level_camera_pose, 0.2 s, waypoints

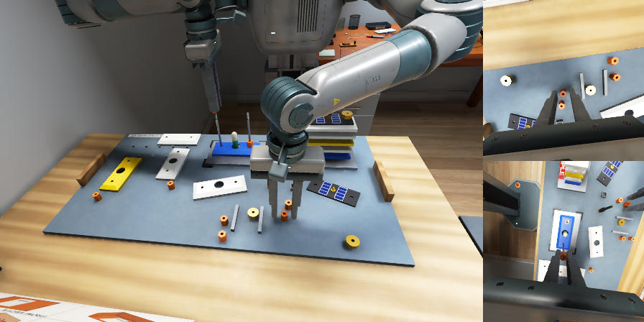R -97 303 599, 0 100 0, -15 0 -99, 15. L 55 446 349, -1 100 0, -99 -1 14, 31. Base. Camera 1344, -6 64 76, 100 9 0
R476576400500600500485500401015 L514612337499600500401499514031 B500500500

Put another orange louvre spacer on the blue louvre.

R476577400500600500485500401009 L514613337499600500401499514031
